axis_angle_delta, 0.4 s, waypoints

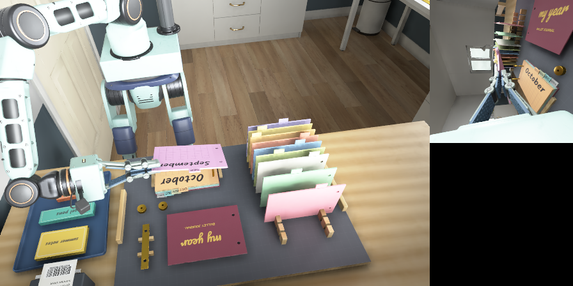R 524 49 174, -18 97 -17, 34 -10 -93, 3. Base. Camera 1020 153 745, -69 8 -72, 16 99 -5

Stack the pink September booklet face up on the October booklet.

position: -4.7 -1.7 -3.7; rotation: -0.01 1.00 -0.06 19.6; gripper: 0.0
base: 0.0 0.0 0.0
